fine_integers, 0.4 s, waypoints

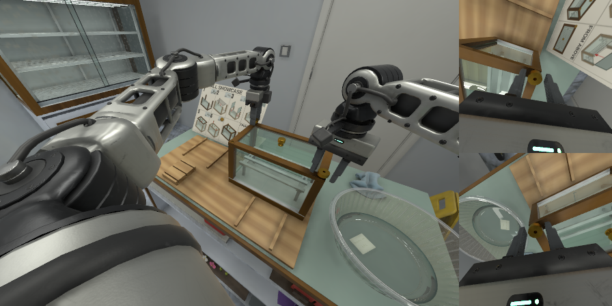R 464 108 228, 0 0 -100, -1 100 0, 38. L 558 414 228, 0 1 -100, 95 30 0, 38. Base. Head 47 39. Camera 98 63 514, 53 57 -63, 74 -68 0
46359,10809,22773,-152,31410,11,3824,55827,41405,22769,-18542,-25297,-59,3787,0,0,0,8278,6755

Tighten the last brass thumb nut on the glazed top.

46340,10794,22840,-13239,28493,28,3824,55777,41390,22758,-6251,-30714,-39,3787,-1,0,-1,8261,6765
